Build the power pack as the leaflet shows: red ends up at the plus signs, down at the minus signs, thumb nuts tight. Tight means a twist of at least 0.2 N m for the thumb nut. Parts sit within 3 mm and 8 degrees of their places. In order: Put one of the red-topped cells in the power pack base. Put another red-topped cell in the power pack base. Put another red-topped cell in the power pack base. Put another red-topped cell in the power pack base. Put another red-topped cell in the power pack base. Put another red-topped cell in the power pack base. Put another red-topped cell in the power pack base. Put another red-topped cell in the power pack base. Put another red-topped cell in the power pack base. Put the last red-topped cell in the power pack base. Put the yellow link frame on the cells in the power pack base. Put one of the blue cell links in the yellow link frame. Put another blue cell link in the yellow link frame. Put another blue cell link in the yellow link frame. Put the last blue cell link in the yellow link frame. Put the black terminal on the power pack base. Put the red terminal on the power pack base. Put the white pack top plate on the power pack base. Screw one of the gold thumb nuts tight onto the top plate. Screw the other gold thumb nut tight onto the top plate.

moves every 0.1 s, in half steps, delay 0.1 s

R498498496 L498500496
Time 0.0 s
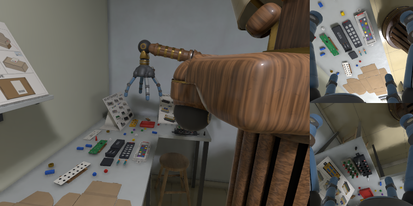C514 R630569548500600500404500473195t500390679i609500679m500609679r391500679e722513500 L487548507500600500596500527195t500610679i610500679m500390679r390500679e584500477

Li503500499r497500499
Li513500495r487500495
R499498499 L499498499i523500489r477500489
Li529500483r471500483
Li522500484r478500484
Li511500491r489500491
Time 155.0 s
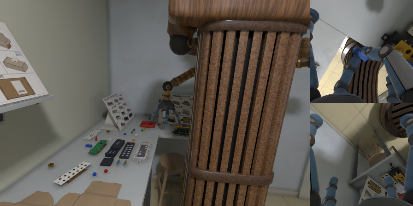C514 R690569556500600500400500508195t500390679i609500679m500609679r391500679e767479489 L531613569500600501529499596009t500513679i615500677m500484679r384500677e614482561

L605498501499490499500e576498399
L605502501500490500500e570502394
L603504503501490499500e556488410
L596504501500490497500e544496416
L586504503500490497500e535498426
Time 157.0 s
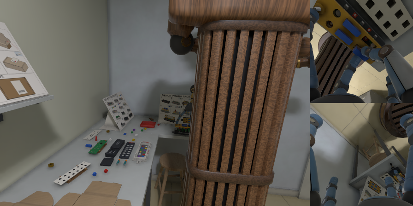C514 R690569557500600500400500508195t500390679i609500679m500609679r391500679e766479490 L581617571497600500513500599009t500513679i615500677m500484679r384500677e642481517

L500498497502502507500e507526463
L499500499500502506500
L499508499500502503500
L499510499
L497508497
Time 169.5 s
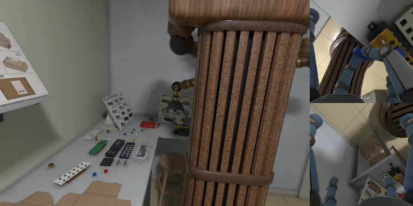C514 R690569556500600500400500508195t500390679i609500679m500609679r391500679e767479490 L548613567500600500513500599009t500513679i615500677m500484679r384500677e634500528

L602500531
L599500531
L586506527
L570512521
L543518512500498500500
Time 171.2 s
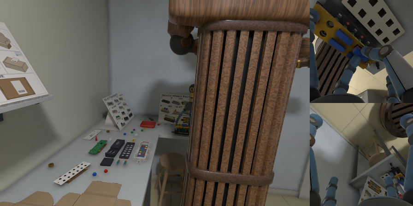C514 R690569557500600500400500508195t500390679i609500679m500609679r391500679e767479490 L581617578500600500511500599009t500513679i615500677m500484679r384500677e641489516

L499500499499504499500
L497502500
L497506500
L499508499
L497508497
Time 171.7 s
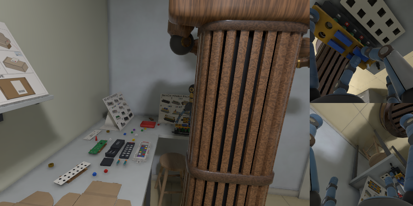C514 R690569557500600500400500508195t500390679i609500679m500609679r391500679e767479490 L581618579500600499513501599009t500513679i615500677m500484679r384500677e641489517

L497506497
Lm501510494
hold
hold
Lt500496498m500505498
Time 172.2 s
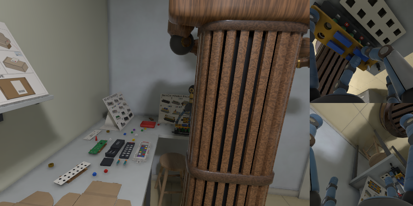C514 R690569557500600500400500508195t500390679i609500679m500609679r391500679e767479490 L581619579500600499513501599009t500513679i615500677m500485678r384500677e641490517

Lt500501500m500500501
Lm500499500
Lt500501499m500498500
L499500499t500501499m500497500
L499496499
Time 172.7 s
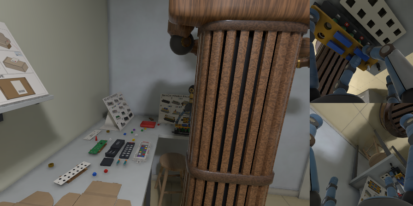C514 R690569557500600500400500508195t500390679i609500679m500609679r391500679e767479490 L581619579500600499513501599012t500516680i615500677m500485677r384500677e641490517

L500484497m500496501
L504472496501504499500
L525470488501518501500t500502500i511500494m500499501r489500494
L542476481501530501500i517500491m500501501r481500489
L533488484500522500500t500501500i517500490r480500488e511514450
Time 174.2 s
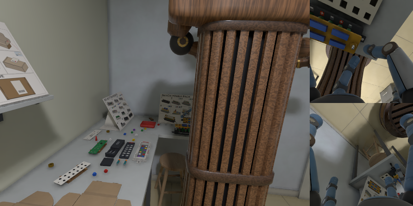C514 R690569556500600500400500508195t500390679i609500679m500609679r391500679e767479490 L599613572500600500550500586019t500519679i645500658m500481679r354500658e642508486

L551542479500536500500
L528548487501522499500
L510542493500510497500
L501528496
L499512499
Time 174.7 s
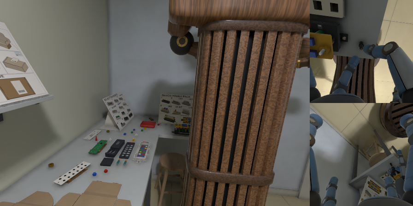C514 R690569557500600500400500508195t500390679i609500679m500609679r391500679e766479490 L609624568500600500570500572019t500519679i645500658m500480679r354500658e641513478

L499502499
hold
hold
L497512497
L497524500
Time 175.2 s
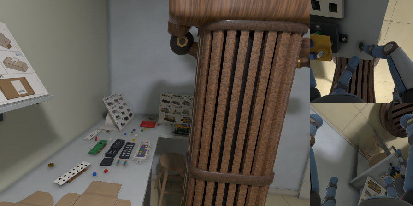C514 R690569556500600500400500508195t500390679i609500679m500609679r391500679e766479490 L609626568500600500570500572019t500519679i646500658m500480679r354500658e640514478

L497526500
L497518500
L497510500
L497504497
hold
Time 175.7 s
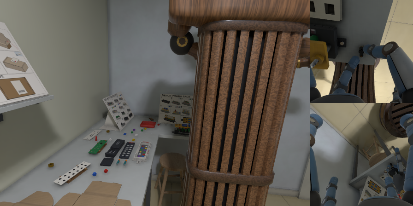C514 R690569557500600500400500508195t500390679i609500679m500609679r391500679e766479490 L609631569500600500570500572019t500519679i645500658m500480679r354500658e639517479

L499500499
hold
Lt500495500m500505500
hold
Lt500495500m500505500
Lt500495500m500506500
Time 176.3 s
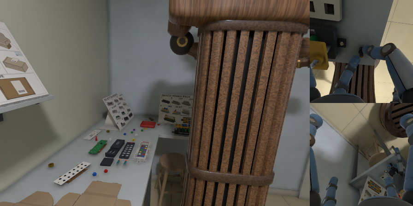C514 R690569557500600500400500508195t500390679i609500679m500609679r391500679e766479490 L609631569500600500570500572013t500516679i645500658m500483679r354500658e639517479

Lt500495500m500505500
hold
Lt500497497i499500501m500505496r501500501
Lt500494495i494500505m500510493r506500505
Lt500492494i492500506m500513491r508500506
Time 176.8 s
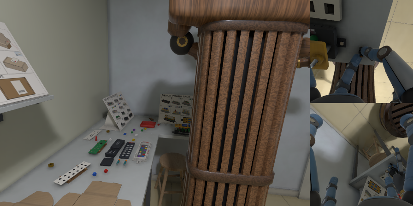C514 R690569557500600500400500508195t500390679i609500679m500609679r391500679e766479490 L609631569500600500570500572005t500512679i645500658m500487679r355500658e639517479

Li492500506m500512493r508500506
Lt500492496i492500506r508500506
Li492500505r508500505
Li492500505r508500505
Li492500505r508500505
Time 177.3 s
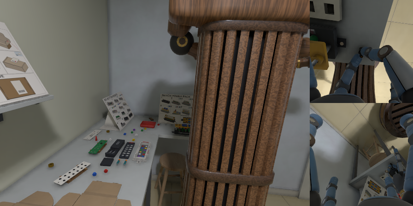C514 R690569557500600500400500508195t500390679i609500679m500609679r391500679e766479490 L609631569500600500570500572004t500512679i632500668m500488678r368500668e639517479

L497488497i492500505r507500504
L497470497i492500504r507500504
L499448499i492500504r507500504
L499426499i493500504r506500503
L489416500m501511494r506500503
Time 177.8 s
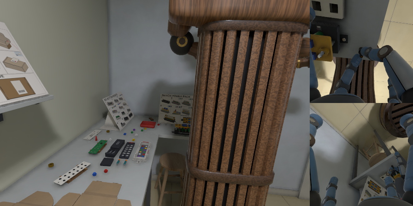C514 R690569557500600500400500508195t500390679i609500679m500609679r391500679e766479490 L609623569500600500570500572004t500512679i620500675m500488678r379500674e640513478

L471418506500496500500e510472504
L450438511499492501500e502496515
L424462517499488501500e497512536
L406482522500486500500
L400496523500486500500
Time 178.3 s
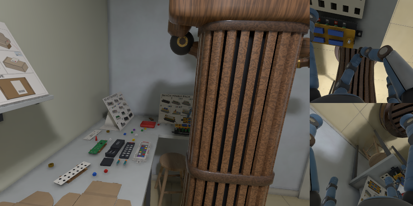C514 R690569556500600500400500508195t500390679i609500679m500609679r391500679e766479490 L597607572500600501565500576004t500511679i616500677m500488678r383500676e642508480

L400500523500486500500e486528569
L402502521500486500500e477542563
L406504520499486501500e474542563
L414506519500486500500e476532565
L427512517500488500500
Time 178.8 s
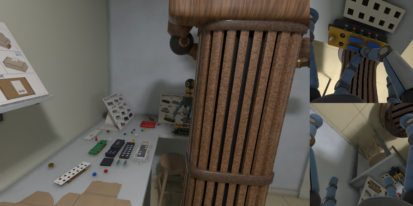C514 R690569557500600500400500508195t500390679i609500679m500609679r391500679e766479490 L571607578500600500554500584004t500511679i616500677m500488678r383500676e637517498

L438518514501492501500
L457522509501494501500
L476522502
L490516499
hold
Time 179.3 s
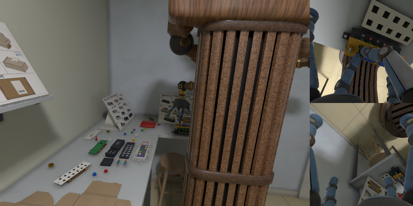C514 R690569557500600500400500508195t500390679i609500679m500609679r391500679e767479490 L559613581500600500549500587004t500511679i616500677m500488678r383500676e632523509

hold
L499500499
hold
hold
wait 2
L497500500500500497500
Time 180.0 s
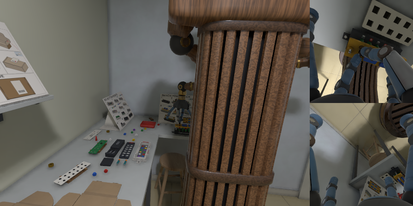C514 R690569557500600500400500508195t500390679i609500679m500609679r391500679e767479490 L559613581499600500549500587004t500511679i616500677m500488678r383500676e632524509

L497504500
L497508500i499500500m499511494r501500501
L499510499
L499510499
L497510497
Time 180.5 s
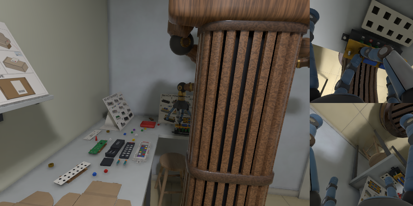C514 R690569557500600500400500508195t500390679i609500679m500609679r391500679e767479490 L559615581501600500549500587004t500511678i615500677m499488679r384500677e631524510

L497510497
hold
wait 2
Lt500496498m500506497
L499498499500498500500t500501500m500501500
Lm500499500
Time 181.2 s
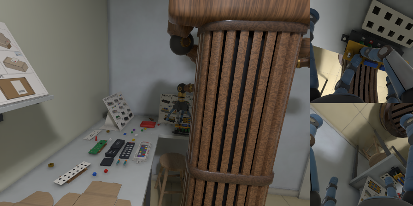C514 R690569557500600500400500508195t500390679i609500679m500609679r391500679e767479490 L559617581500600500549500587004t500512679i615500677m499488679r384500677e631525510

L499500499500500500500t500501500m500498500
Lt500502499m500498499
L497496497m500498499
L497484497
L496472499t500501500i514500493r485500492
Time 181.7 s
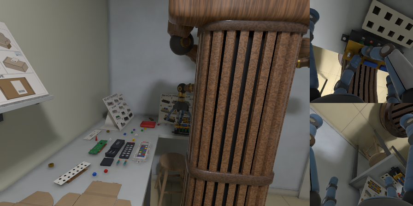C514 R690569557500600500400500508195t500390679i609500679m500609679r391500679e767479490 L559617581500600500548500588010t500515678i615500677m499485678r384500677e631525510

L484474494t500501501i517500491m501499501r480500489
L464482486500502500500i517500490r477500486
L437490477500504500500i516500489r485500489
L411494470500506500500t500503500i513500490m500497500r490500492
L398496466500508500500t500504500i510500492e459548533
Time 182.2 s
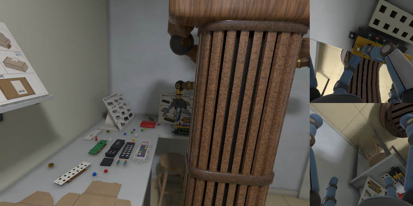C514 R690569556500600500400500508195t500390679i609500679m500609679r391500679e767479490 L554611579500600500549500587013t500516679i633500667m500483679r362500665e630526512

L395498464500508500500r497500497e452552535
L394498462500506500500e445552539
L394500462500506500500r499500499
L394500462500508500500
L394500462500508500500
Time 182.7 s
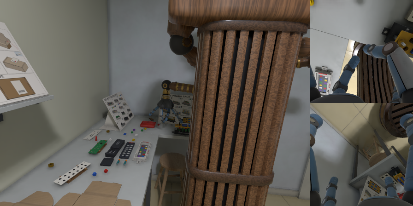C514 R690569557500600500400500508195t500390679i609500679m500609679r391500679e767479490 L523611569500600500556500583019t500520679i645500658m500481679r355500658e616539523

L394500462500508500500e421556536
L394500462500506500500e415556531
L394500462500506500500e411552529
L394500462500508500500e406550525
L394500462501508501500e403548520
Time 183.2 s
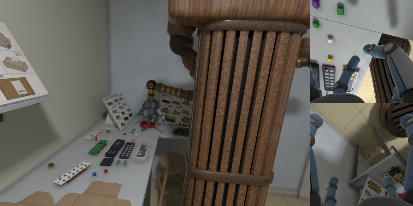C514 R690568557500600500400500508195t500390679i609500679m500609679r391500679e767479489 L495611558500600500562500579020t500520679i645500658m500481679r354500658e594554532

L394500462501506501500e401546513
L394500462501506501500
L394502462501508501500
L395502464501508501500
L399500465501506501500
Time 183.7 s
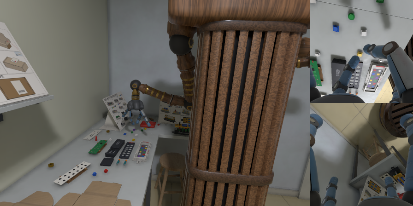C514 R690569557500600500400500508195t500390679i609500679m500609679r391500679e767479489 L466611548500600499567500574020t500520679i645500658m500481679r354500658e565567535

L407500466501506501500e406524487
L414500470501506501500e413522477
L418500471501506501500
L420502472503506503500e432492521
L418502474503504503500e439472552
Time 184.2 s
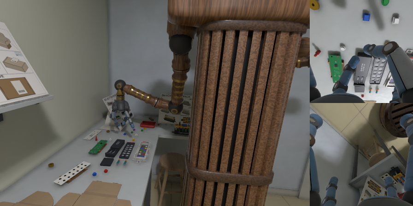C514 R690568556500600500400500508195t500390679i609500679m500609679r391500679e767479489 L442611539501600499572500569020t500520679i645500658m500481679r354500658e539573532

L411502473503506503500e432454571
L404506469502506504500e423442576
L399516468500506503500e416452553
L399524468500506503500e414470516
L412536471499506504500e430486493
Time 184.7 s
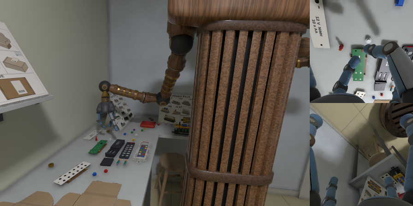C514 R690569557500600500400500508195t500390679i609500679m500609679r391500679e767479489 L417613530502600500576498565020t500520679i645500658m500481679r354500658e516561548

L433546479500506506500
L458544489
L481536497
L496522502
hold
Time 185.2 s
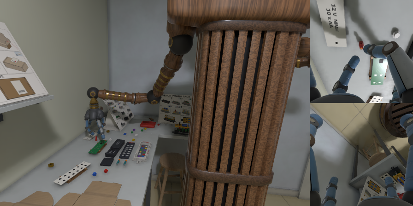C514 R689568556500600500400500508195t500390679i609500679m500609679r391500679e767479489 L402625525501600500578499562020t500520679i645500658m500481679r354500658e502560544

hold
hold
hold
hold
hold
L501500499
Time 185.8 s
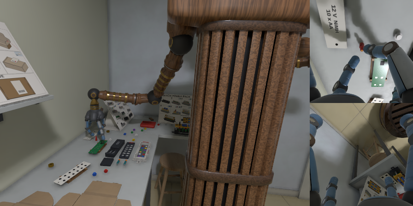C514 R689568557500600500400500508195t500390679i609500679m500609679r391500679e767479489 L402626525500600500578500562020t500520679i645500658m500481679r354500658e504560544

hold
hold
L500500500
L500512500
L501524499
L501524499
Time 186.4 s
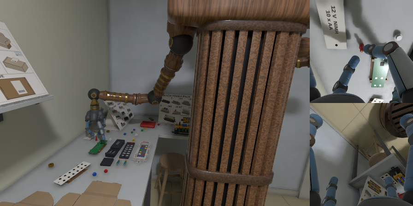C514 R689568557500600500400500508195t500390679i609500679m500609679r391500679e767479489 L402627525500600500578500562020t500520679i645500658m500481679r354500658e504560544

L501518499
L501512499500500500500
hold
L499500499
Lt500497500m500503500
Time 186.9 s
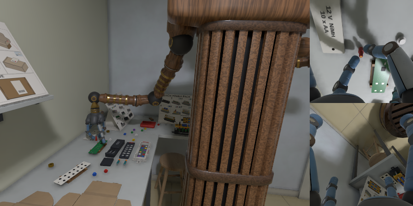C514 R689568557500600500400500508195t500390679i609500679m500609679r391500679e767479489 L402631525500600500578500562020t500520679i645500658m500481679r354500658e504561543

Lt500495500m500505500
Lt500495500m500505500
Lt500494500m500506500
Lt500495500m500506500
Lt500494500m500506500
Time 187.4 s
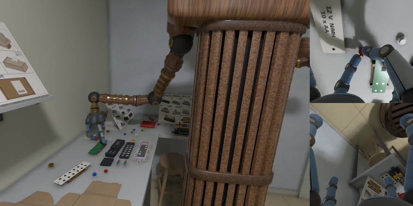C514 R689568557500600500400500508195t500390679i609500679m500609679r391500679e767479489 L402631525500600500578500562007t500513679i645500658m500486680r354500658e504561542

Lt500497498m500504497
Lt500495496i496500503m500509494r504500503
Lt500492494i492500506m500513491r507500506
Li492500506r508500506
Lt500491495i492500506r508500506
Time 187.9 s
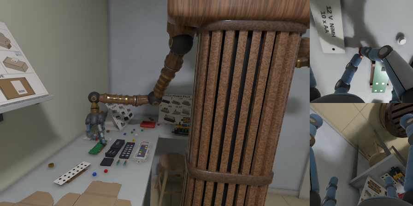C514 R689568557500600500400500508195t500390679i609500679m500609679r391500679e767479489 L402631525500600500578500562004t500512679i640500662m500488679r359500662e504561543

Li492500506r508500506
Li492500505r508500505
Li492500505r508500505
L501496499i492500505r508500505
L501478499i492500505r508500505
